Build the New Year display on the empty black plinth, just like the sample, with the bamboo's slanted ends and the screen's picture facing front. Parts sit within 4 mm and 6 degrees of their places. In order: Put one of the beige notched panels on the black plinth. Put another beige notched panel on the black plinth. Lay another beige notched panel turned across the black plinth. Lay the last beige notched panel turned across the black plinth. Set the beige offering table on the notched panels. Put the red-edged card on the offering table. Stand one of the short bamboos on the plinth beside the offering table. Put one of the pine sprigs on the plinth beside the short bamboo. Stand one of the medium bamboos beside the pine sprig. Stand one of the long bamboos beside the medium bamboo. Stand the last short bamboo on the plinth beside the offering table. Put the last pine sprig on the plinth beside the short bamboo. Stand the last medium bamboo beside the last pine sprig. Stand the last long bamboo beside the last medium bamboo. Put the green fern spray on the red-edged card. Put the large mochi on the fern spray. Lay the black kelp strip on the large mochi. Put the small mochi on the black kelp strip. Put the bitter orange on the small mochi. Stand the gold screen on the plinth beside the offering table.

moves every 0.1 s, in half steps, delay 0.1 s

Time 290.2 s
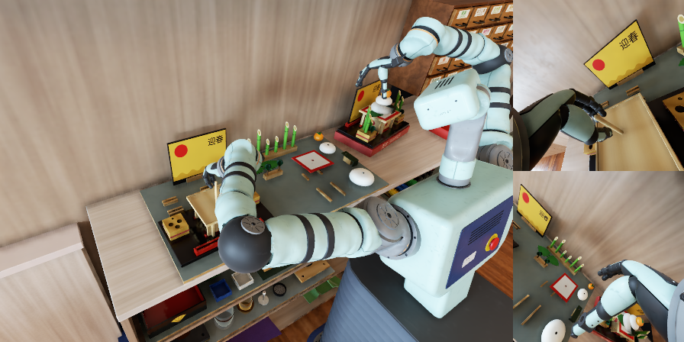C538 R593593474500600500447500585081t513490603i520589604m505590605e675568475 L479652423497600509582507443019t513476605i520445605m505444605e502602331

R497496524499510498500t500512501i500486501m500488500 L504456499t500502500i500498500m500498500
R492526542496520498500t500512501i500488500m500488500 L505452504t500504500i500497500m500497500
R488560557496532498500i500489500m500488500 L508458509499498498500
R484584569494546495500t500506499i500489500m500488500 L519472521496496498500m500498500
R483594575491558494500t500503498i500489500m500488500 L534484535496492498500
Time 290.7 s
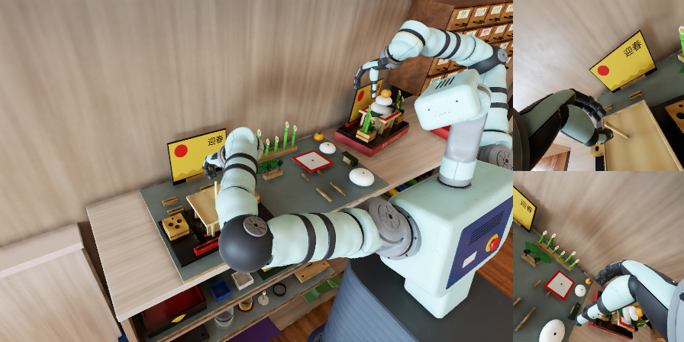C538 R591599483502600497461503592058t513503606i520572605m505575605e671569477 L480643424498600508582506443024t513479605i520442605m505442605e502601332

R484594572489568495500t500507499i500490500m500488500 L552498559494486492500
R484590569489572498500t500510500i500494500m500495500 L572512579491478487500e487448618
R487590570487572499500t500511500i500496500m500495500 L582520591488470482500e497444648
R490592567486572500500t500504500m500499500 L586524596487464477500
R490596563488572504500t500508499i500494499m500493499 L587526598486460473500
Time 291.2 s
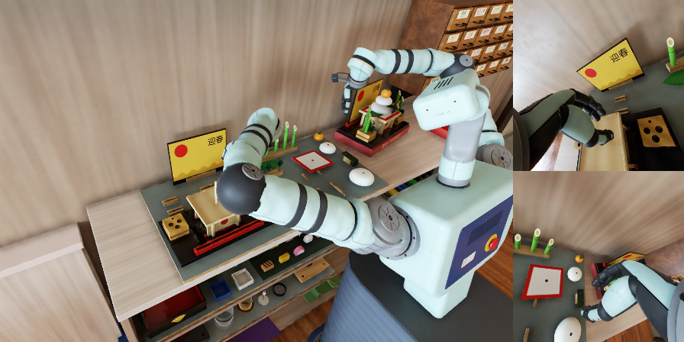C538 R586626502500599484524516596035t513513605i520559606m505562605e656579484 L496645441507600500591494458026t513480605i520442606m505441605e500590358

R489602558489572505500t500501500i501500500m500498500 L586526596488458469500
R492606552491566504500t500503500i501500500m500499500 L585526595492454467500
R492610545492558506500t501513497i499496498m500495498 L585526595493452466500
R494612531495544506500t500503500i500501500m500501500 L585526592498454465500
R497614517498530504500e482590517 L585528592502454464500
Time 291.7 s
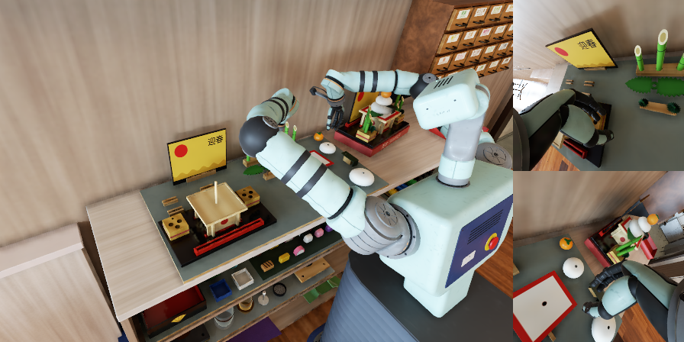C538 R582655518484596477575527560025t513520604i520557605m505558605e643598490 L521653468537593498593463502026t513480605i520442606m505441605e509590397

R500600507499514503500m500503501 L584532590506454467500
R502584499 L581538590508458470500
R502558496i500501500 L578548585511462473500
R502536496t500499500 L573558578510466476500
R502516499 L556566561509474482500
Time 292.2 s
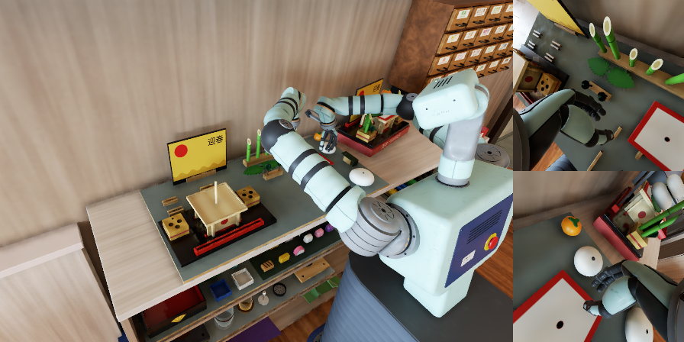C538 R582681521479595478582529549025t513521604i520558605m505558605e640616494 L546664494560578520569437535026t513480605i520442606m505441605e522606420

R502504499 L537572540509482489500
L518558519508490494500
L503540505505494497500
L497520499504498499500
L498504497
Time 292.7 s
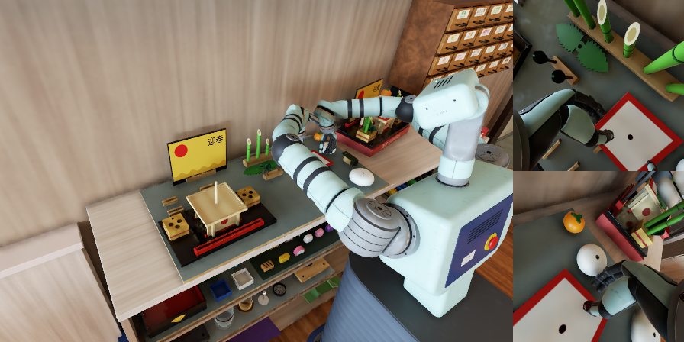C538 R582684521479595478582529549026t513520604i520559605m505558605e640617494 L556681505564569533556429542026t513480605i520442606m505441605e529621427

L498500497
hold
R501498497
hold
hold
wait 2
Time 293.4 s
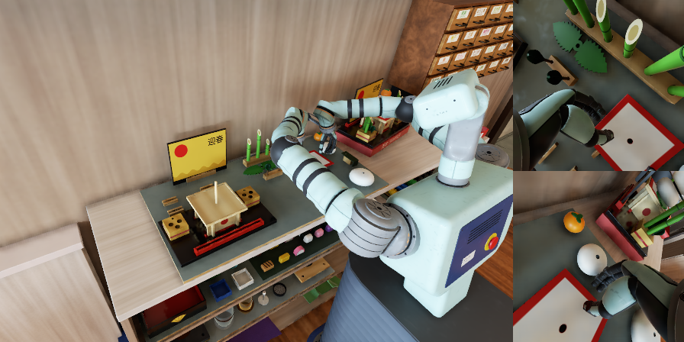C538 R582684521479595478582529549026t513520604i520559605m505558605e640617494 L555682505564569534556428541026t513480605i520442606m505441605e528622427

R502494496 L501496494
L500496493
R502494496
L501498497
L501498497
hold
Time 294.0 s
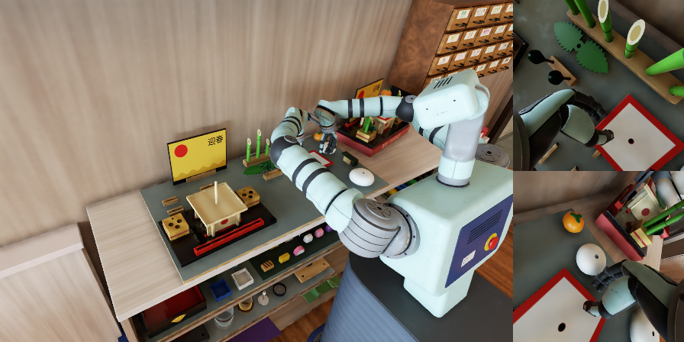C538 R582683521479595478582529549026t513520604i520559605m505558605e640617494 L555682504564569534556428541026t513480605i520442606m505441605e528621426

R501500497 L501500497
R498506497501502502500 L502506499
R497512495 L503512498
R499516496 L502514499
R501512497 L502510499
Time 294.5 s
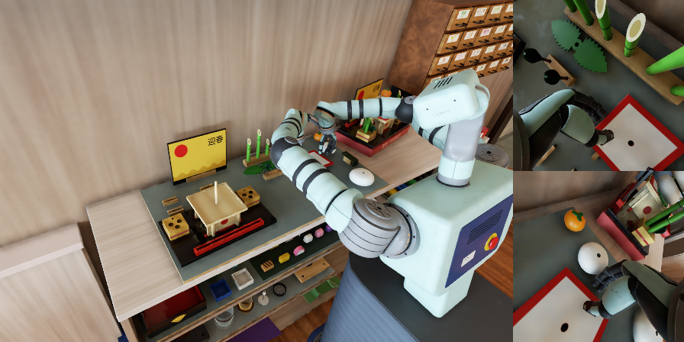C538 R581685521478595479582529549026t513520604i520559605m505558605e640618494 L556684505564569534556428541026t513480605i520442606m505441605e528623427

R499506496 L503504498
R497502495 L504502499
R495498493 L506500501
R497498495 L507498500
R498498497 L507498500
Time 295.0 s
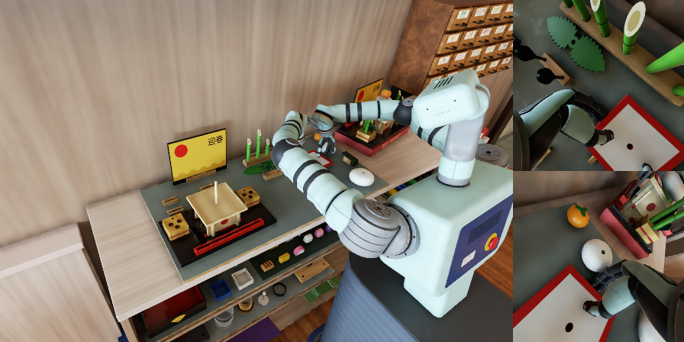C538 R580688520478595479582529549026t513520604i520559605m505558605e639620494 L556686505564569534556428541026t513480605i520442606m505442605e530624427

R499494496 L504496499
R501490497 L504492499
R501486497 L504488499i499500500
R501482497 L503484498
R501484497i499498500 L502482496500500500500
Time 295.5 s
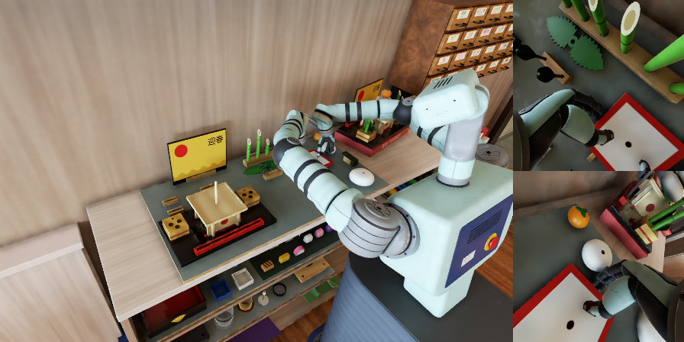C538 R580686520478595479582529549027t513520604i520560605m505560605e639619493 L557685506564569534556428541027t513480605i520441606m505440605e530623428

R501488494m500498500 L502486496
R502492496 L501492497
Ri500497500m500497500 Li500501499m501502500
R501496497 L503496498
Rm500498499
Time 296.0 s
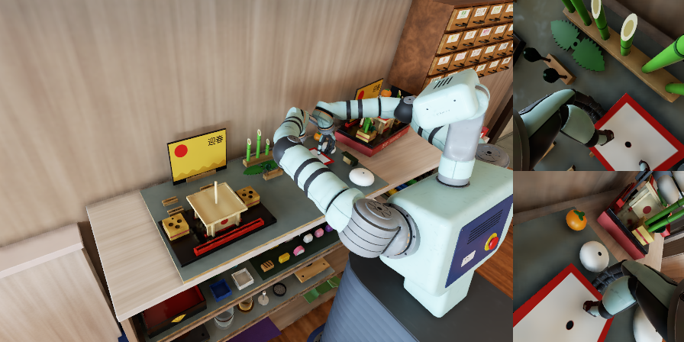C538 R580684520478595479582529549027t513520604i520559606m505559606e639618493 L557683506564570534556429541027t513480605i520441605m505440605e530622428

Ri500497499
Lm499503500
Rm500498499 Li500500501
Lm499504500
Lm500505499
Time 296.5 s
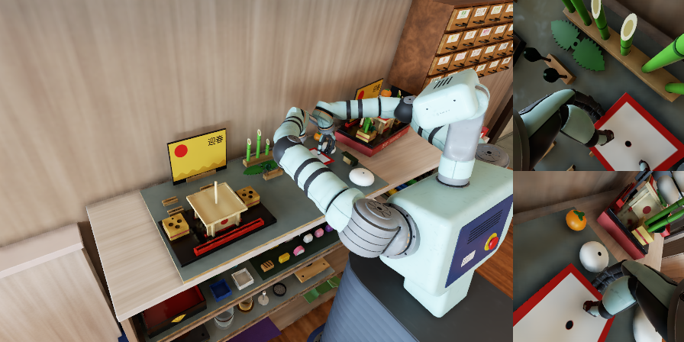C538 R580684520478595479582529549026t513520604i520559605m506559605e639618493 L557683506564570534556429541028t513480605i520442605m506439606e530622428

hold
R499486496 L502486496m500506498
R499464496m499498500 L502464496
R497436485 L500436486
R492408467 L495408467m499505498
